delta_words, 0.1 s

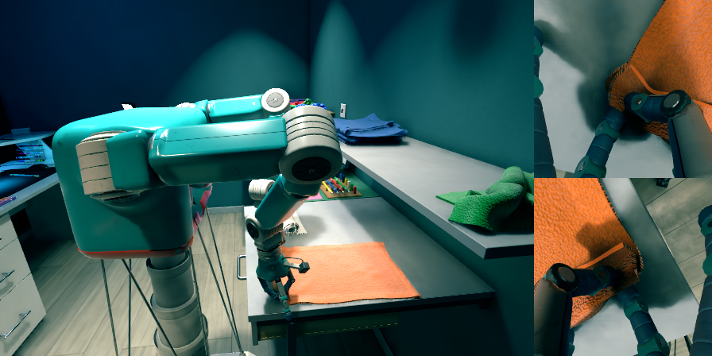R 10 534 589, 13 99 1, -95 12 -30, 3, tips 0 -15 122, 75 0 122, 0 1 123, -76 0 122. L 3 533 804, 13 99 0, 96 -12 -26, 0, tips 0 10 122, 78 0 121, 0 -4 124, -78 0 121. Base. Camera 1298, -1 33 94, 100 3 0

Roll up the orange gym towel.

R down 2 tipaway 0 close 3t500527481i500500500m500464461r501500500 L down 2 away 1 tipaway 0 close 1t500474481i497500501m500537459r502500501
